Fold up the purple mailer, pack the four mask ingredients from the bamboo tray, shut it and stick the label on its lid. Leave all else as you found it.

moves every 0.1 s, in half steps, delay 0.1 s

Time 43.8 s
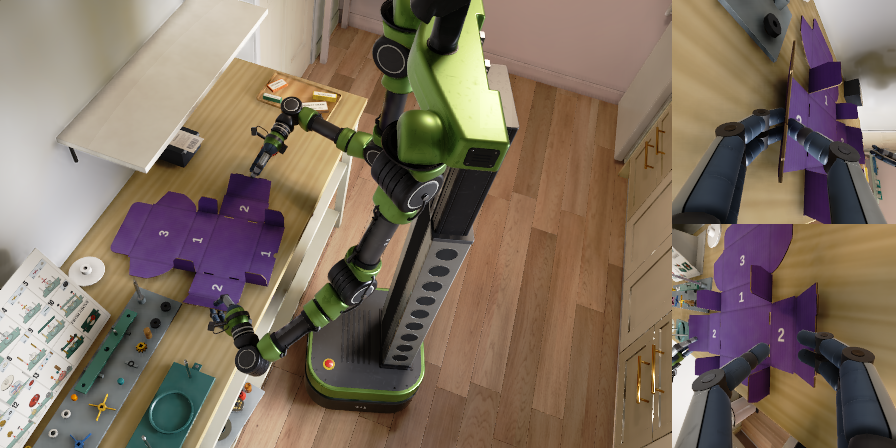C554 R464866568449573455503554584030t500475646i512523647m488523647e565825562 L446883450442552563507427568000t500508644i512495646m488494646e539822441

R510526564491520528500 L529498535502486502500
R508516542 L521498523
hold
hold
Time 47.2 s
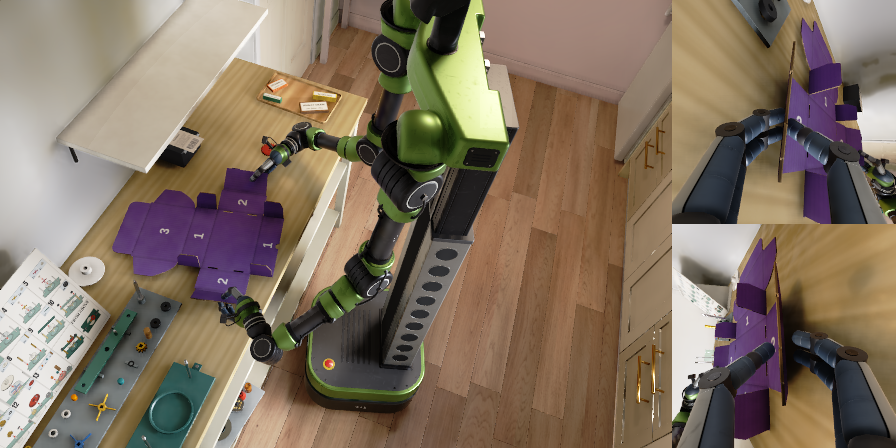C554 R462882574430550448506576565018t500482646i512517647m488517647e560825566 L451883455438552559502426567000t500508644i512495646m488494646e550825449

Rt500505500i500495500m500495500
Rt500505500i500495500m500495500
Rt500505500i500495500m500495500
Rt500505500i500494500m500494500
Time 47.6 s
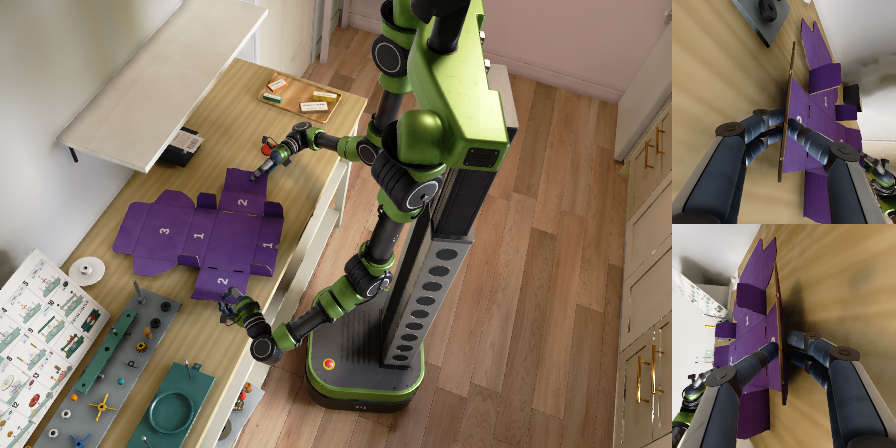C554 R462882574430550448506576565006t500488646i512511647m488511647e560825566 L451883455438552559502426567000t500508644i512495646m488494646e550825449

Rt500506500i500494500m500494500
Rt500501499i500499499m500499499
Rt500512493i500491495m500491495
Rt500523486i500482490m500483490
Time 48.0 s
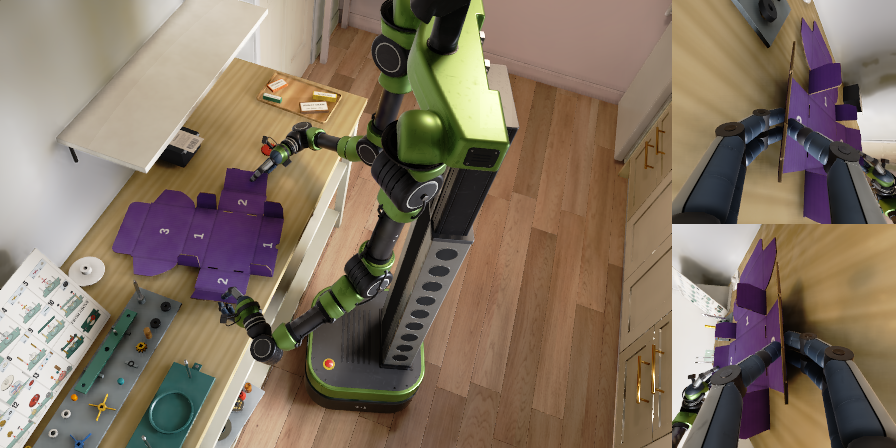C554 R462882574430550448506576565000t500491645i512508647m488507646e560825566 L451883455438552559502426567000t500508644i512495646m488494646e550825449

Rt500529481i500476487m500477487
Ri500477487
R500494496508500500500 L502492504496502500500t500475485i500525485m500524486
R494488492520498497500 L502482508488508500500
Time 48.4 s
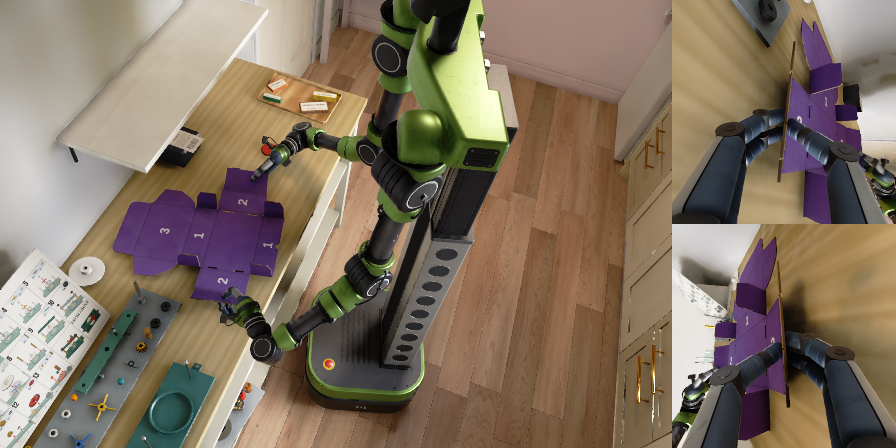C554 R462882574430550449506575565000t500493644i512507646m488506646e560825566 L451883456438552559503426568000t500508644i512495646m488494646e550825449

R489478486532496497500 L503472514478510501500
R485472483540496496500 L503466520468506503500
R483468477542496496500 L503464524462502503500
R483466475544496498500 L503462528458498504500
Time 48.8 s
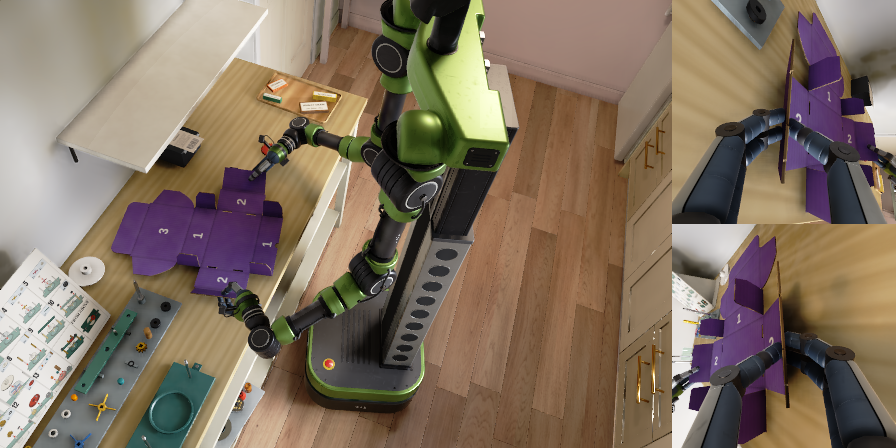C554 R460879572432560457506563577000t500493644i512507646m488506646e564825563 L451879457440559554505435576000t500508644i512495646m488494646e553825451

R485466471544496498500 L503462528456496504500
R485468469544496498500 L503464530456496504500
R485470467542496498500 L503466532456496504500
R487470464542496498500 L501468534456498504500
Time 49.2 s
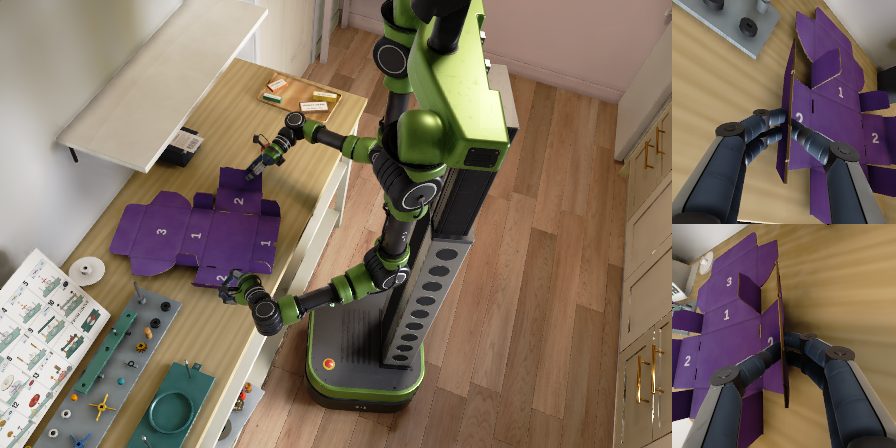C554 R458874568434570472506542591000t500493644i512507646m488507646e569825560 L451874461438569537505456590000t500508644i512495645m488494646e562825455

R489472462542496498500 L501470536456498504500
R490472460544496498500 L502470540456498504500
R492474456544496498500 L502472544456498504500
R492474454544498498500t500526483m500477487 L504472546456498502500
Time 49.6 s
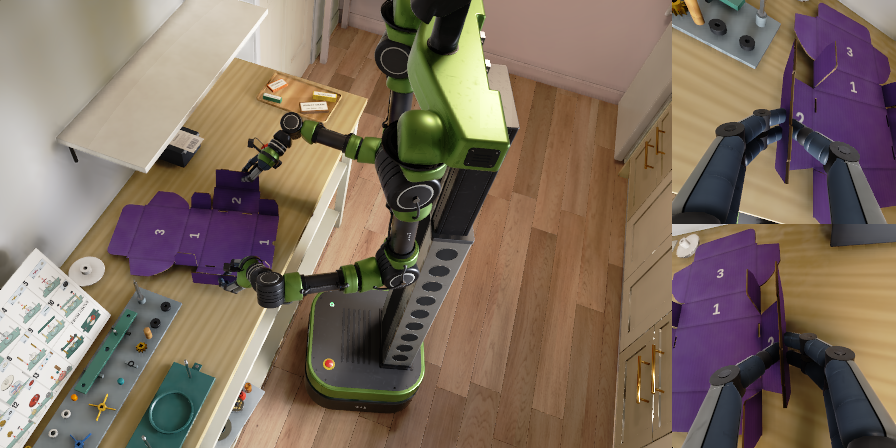C554 R455869562436576491504515599000t500493644i512506646m488507646e575824560 L451869467436576515504484599000t500508644i512496645m488494646e571824456

R494476452544498498500 L504474548456500502500
R494480452544498498500 L502478548456500502500
R496484450542498498500 L502480548456500502500
R498486450542498498500 L502484550458500504500
